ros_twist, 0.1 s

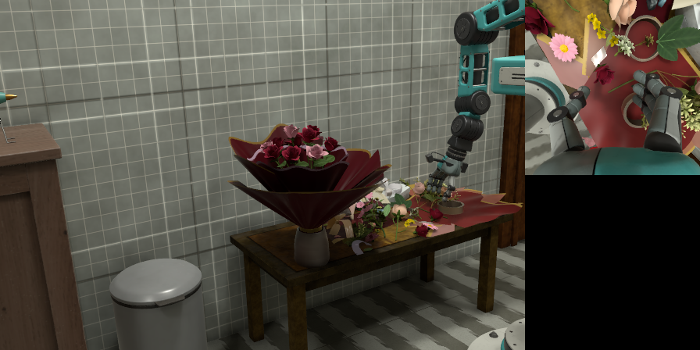R 436 14 94, 21 25 -94, 94 -33 13, 59, tips 0 -39 123, 19 34 123, 0 34 124, -19 35 124. Camera -714 1235 604, 86 -43 -25, -46 -89 -6

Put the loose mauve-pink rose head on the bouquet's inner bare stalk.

twist: {linear: {x: 0.010, y: -0.017, z: 0.001}, angular: {x: 0.15, y: 0.04, z: 1.03}}
gripper: {position: 0.053}
thumb: {thumb_x: 0.000, thumb_y: -0.004, thumb_z: -0.010}
index: {index_x: 0.000, index_y: 0.000, index_z: 0.000}
middle: {middle_x: 0.000, middle_y: -0.016, middle_z: 0.004}
ring: {ring_x: 0.000, ring_y: 0.000, ring_z: 0.000}
